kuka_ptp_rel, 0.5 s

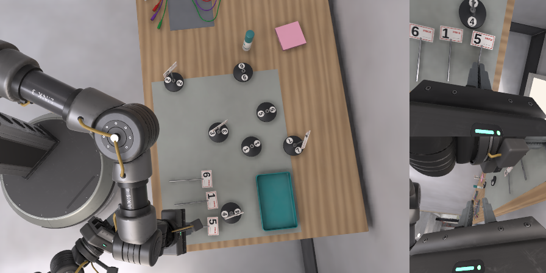R joints 55 9 -77 89 -14 1 -61, 503 213 134, 11 99 -10, 43 -13 -89, 22. L joints 94 19 -115 78 -72 -15 12, 654 257 30, 31 26 -91, 66 -75 0, 3. Torso joints 735. Camera 623 359 1037, -10 12 -99, 78 63 0

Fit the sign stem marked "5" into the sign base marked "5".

R: PTP_REL {A1 -0.01, A2 0.07, A3 0.03, A4 -0.09, A5 0.00, A6 0.18, A7 0.02}
L: PTP_REL {A1 1.73, A2 18.42, A3 2.52, A4 21.80, A5 15.18, A6 -9.90, A7 -11.72}
L: GRIP(0.2)
